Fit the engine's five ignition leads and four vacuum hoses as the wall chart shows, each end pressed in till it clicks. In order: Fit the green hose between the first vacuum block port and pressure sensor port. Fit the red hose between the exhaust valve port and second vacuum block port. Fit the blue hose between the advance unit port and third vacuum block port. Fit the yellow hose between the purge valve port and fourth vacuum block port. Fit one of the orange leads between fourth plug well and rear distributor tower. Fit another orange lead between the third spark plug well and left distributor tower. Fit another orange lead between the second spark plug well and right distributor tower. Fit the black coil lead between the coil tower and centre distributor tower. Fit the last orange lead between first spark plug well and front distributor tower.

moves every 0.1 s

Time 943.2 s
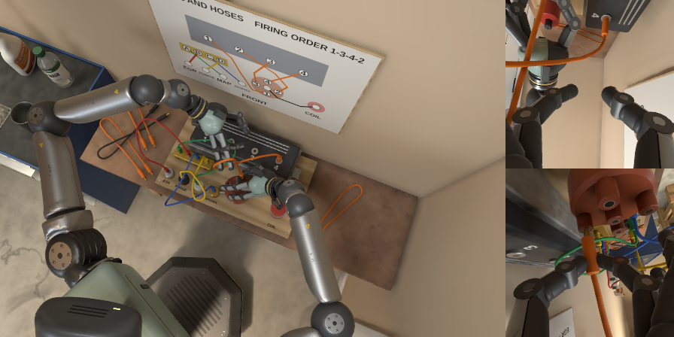C573 R492787331440568543435490424006t500489642i523578645m500513645r477578645e543726224 L491748348572565473535500594026t500522645i523392623m500479647r477395627e366715348

R500516498 Li500497494r500491487
R501520497 Li500497494r500491487
R501521497 Li500497494r500491487
Li500497494r500490486
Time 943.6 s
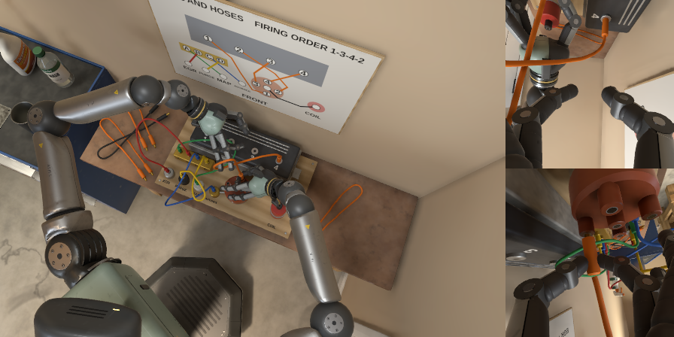C573 R492788331439567543436491424006t500490641i523578645m500514645r477578645e543727224 L491748348572565474535499594026t500522645i523392623m500479647r477396628e366715348

Li500497494r500490486
Li500497494r500490486
R501515497 Li500497494r500490486
R500511498 Li500497495r500490486
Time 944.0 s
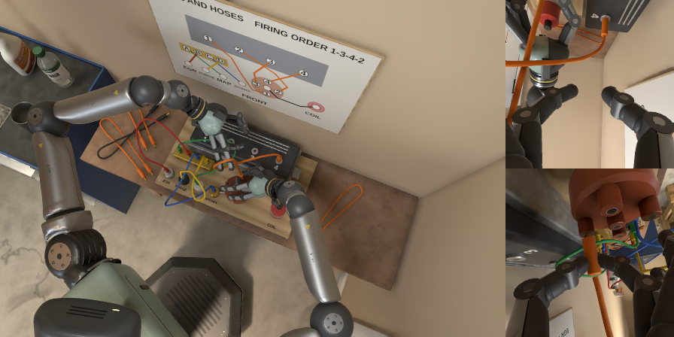C573 R492788331439567543436491424006t500491641i523578645m500514645r477578645e543728224 L491748348572565474535499594026t500522645i523392623m500479647r477396628e366715348

R499508498 Li500497495r500490486
R499508498 Li500497495r500490486
R500508498 Li500497495r500490486
Li500497495r500490486
Li500497495r500490486
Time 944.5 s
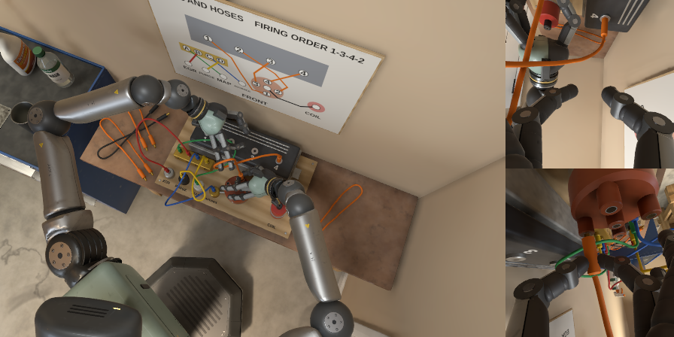C573 R492788331440567543436490424006t500491641i523578645m500514646r477578645e543727224 L491748348572565474535499594026t500522645i523392623m500479647r477396628e366715348

R500507498 Li500497495r500490486
R500505498 Li500497495r500490486
Li500497495r500490486
R501511498 Li500497495r500490486
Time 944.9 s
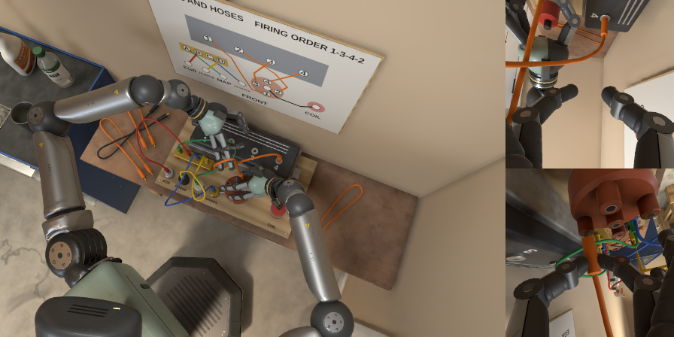C573 R492788331440568542436490424006t500491641i523578645m500514646r477578645e543727224 L491748348572565474535499594026t500522645i523392624m500479647r477396628e366715348

R501517498 Li500497495r500490486
R502522497 Li500497495r500490486
R502524497 Li500497495r500490485
R502523497 Li500497495r500489485
